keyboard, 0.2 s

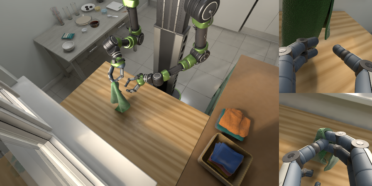R -207 724 545, -24 57 -79, -97 -11 22, 0, tips 0 -3 141, 12 7 145, -12 2 144. L -150 886 599, -86 37 -35, -42 -14 90, 26, tips 0 22 145, 12 -21 147, -12 -21 147. Base. Camera 1833, -6 85 53, 100 7 0

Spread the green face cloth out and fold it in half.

L> a1 f2
